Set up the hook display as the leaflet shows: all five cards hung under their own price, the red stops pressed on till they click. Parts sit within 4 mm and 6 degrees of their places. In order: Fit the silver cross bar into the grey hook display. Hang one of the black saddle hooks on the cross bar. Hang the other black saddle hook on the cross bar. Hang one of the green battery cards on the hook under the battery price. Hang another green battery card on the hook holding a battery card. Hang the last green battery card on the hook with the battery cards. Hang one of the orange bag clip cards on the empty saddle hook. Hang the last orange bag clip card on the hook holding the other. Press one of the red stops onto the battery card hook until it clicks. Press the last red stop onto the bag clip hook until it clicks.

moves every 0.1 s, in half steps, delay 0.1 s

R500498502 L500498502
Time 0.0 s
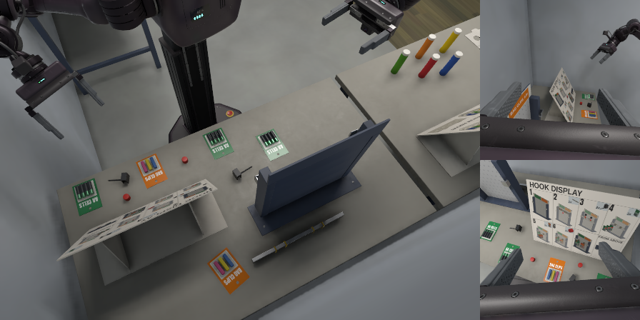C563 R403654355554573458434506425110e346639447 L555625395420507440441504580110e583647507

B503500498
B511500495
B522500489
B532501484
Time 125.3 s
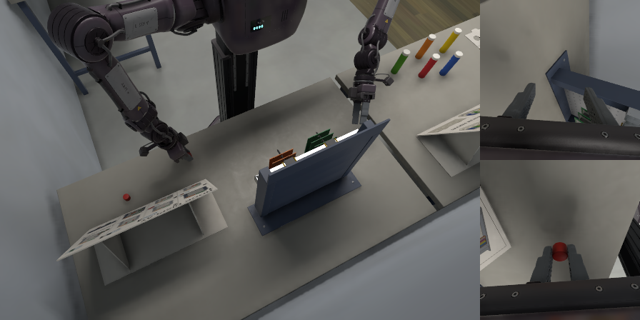C563 R453745378535594505455512588021e420605375 L601727402493555417497417445069e630639512

R562484505472500478500e467526513
R564480507472502480500
R566480508472502480500
R568478506470500479500
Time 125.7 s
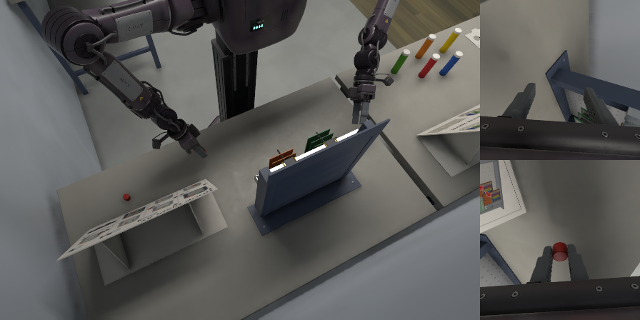C563 R467742379549586485459538583021e413610378 L601727402493555417497417445069e630639512

R568476506469500481500
R571472505469502481500
R573470503469502481500
R574468506469502481500
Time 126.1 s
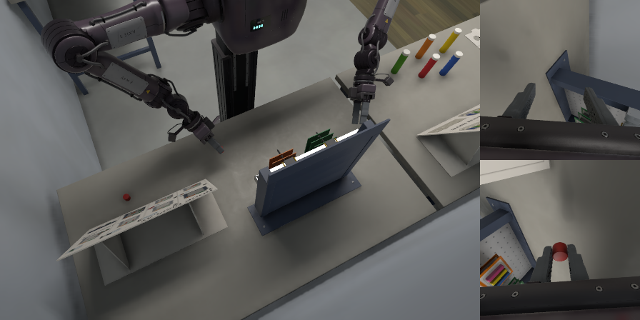C563 R482736380560572466467561572021e402624385 L601727402493555417497417445069e630639512

R577466504469502483500
R579462502469500483500
R583460505469500483500
R583460505469502483500
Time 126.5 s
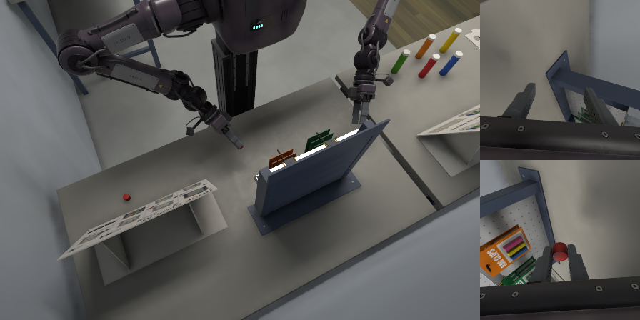C563 R502728380569551449478582553021e392654410 L601727402493555417497417445069e630639512

R587458504466502485500
R587458506466502485500
R586456508468502485500
R588456508468502487500
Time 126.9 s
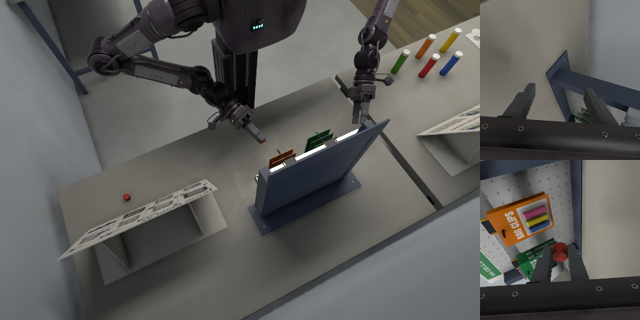C563 R519720381572531438488593534021e398674425 L601727402493555417497417445069e630639512

R588454508468504487500
R588454508468504487500
R586456508468504489500
R580460509471504492500
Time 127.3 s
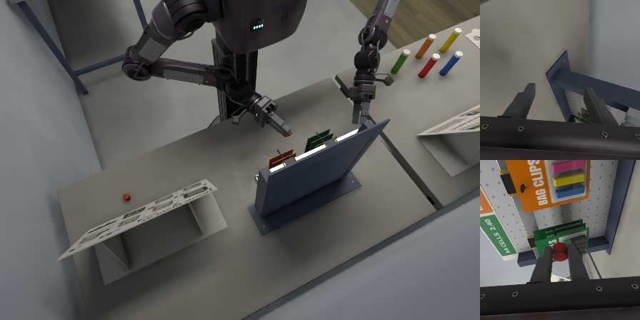C563 R539710382572508431498599510021e415692436 L601727402493555417497417445069e630639512

R562468507479504493500
R538478504485502495500
R516488503
R502496502
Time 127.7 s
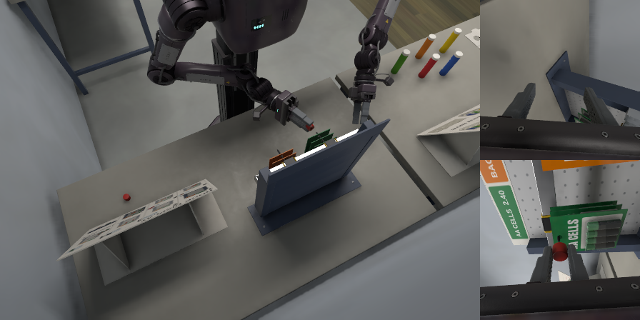C563 R554703384570491429504600491021e431701439 L601727402493555417497417445069e630639512

hold
hold
hold
hold
R496500499
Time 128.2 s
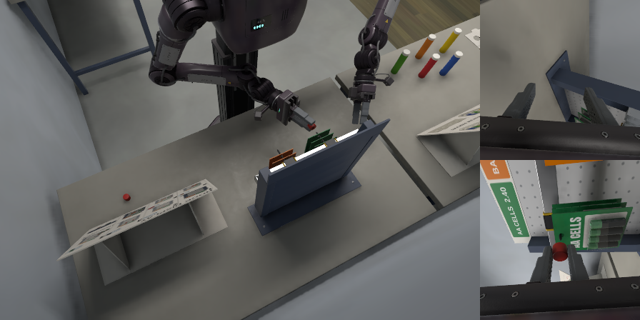C563 R554703384570491429504600492021e431701439 L601727402493555417497417445069e630639512

R494500499
hold
hold
hold
R504498491500500500490
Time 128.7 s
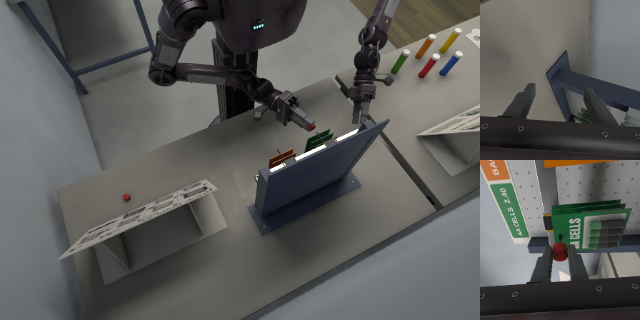C563 R554703383570491429504600492021e430701439 L601727402493555417497417445069e630639512

R513498478
R513496476
R508496479
R506498483
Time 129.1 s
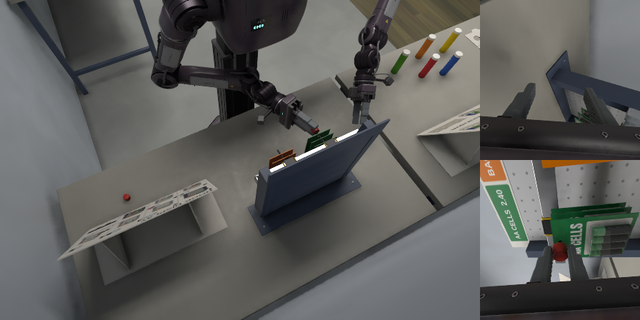C563 R557703379570492429504600492021e433703437 L601727402493555417497417445069e630639512

R508496483
R509496477
R510494471
R510494471500502500500
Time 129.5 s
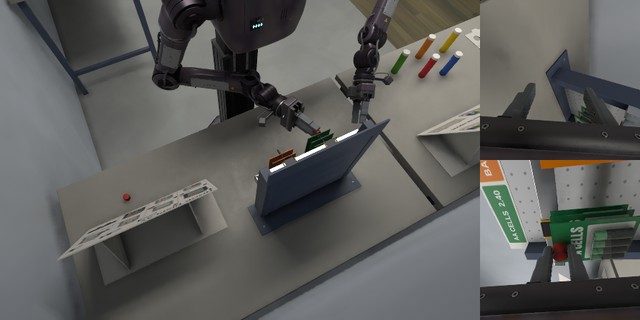C563 R557703378571492430504600492021e434703436 L600727403493555417497416445069e630639512

R510494471
hold
hold
R506496481
R502496490
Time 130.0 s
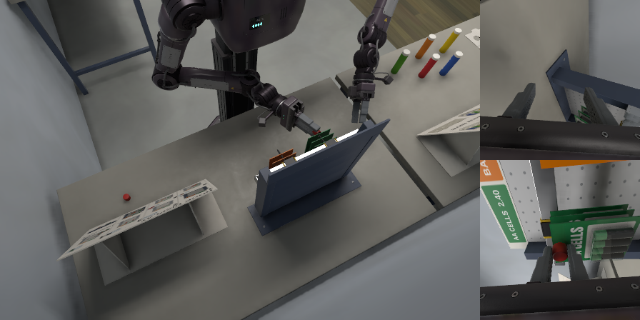C563 R557703378571492430503600492021e434703435 L600727403493555417497416445069e630639512

R498498498
R495498503
hold
hold
